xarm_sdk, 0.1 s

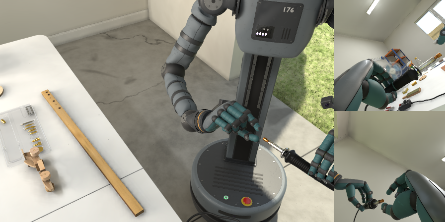R 485 -31 214, 60 80 -1, 8 -5 100, 10, tips 14 29 125, 15 65 125, 6 43 74, -10 40 66, -22 39 59. L 576 96 219, 69 -44 -57, -45 37 -82, 15, tips 15 -30 124, 21 -60 125, 4 -60 125, -12 -59 121, -28 -57 109. Camera 1064 -104 771, -73 -17 -67, -22 98 0
right.set_servo_cartesian([484.6, -31.4, 214.3, 90.3, -5.3, 143.0])
right.set_gripper_position(92)
right.move_thumb(14.5, 28.6, 124.7)
right.move_index(15.2, 64.7, 125.4)
right.move_middle(6.0, 43.2, 74.2)
right.move_ring(-9.7, 40.3, 66.1)
right.move_little(-21.5, 38.5, 59.3)
left.set_servo_cartesian([576.1, 95.6, 218.8, -125.1, 3.3, -124.6])
left.set_gripper_position(137)
left.move_thumb(14.7, -29.9, 124.3)
left.move_index(21.0, -60.4, 125.4)
left.move_middle(4.0, -60.4, 125.4)
left.move_ring(-12.1, -59.1, 121.4)
left.move_little(-27.7, -57.4, 109.3)

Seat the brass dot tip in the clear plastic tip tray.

right.set_servo_cartesian([484.7, -31.3, 214.9, 90.5, -30.9, 142.4])
right.move_thumb(14.6, 28.7, 123.9)
right.move_index(14.4, 64.6, 125.4)
right.move_middle(5.9, 43.3, 74.4)
right.move_ring(-9.7, 40.3, 66.2)
right.move_little(-21.3, 38.6, 59.4)
left.set_servo_cartesian([575.9, 95.6, 219.0, -125.1, 3.2, -124.6])
left.set_gripper_position(7)
left.move_thumb(17.3, -49.9, 118.1)
left.move_index(20.0, -48.7, 121.4)
left.move_middle(4.4, -54.9, 123.1)
left.move_ring(-12.3, -57.1, 121.1)
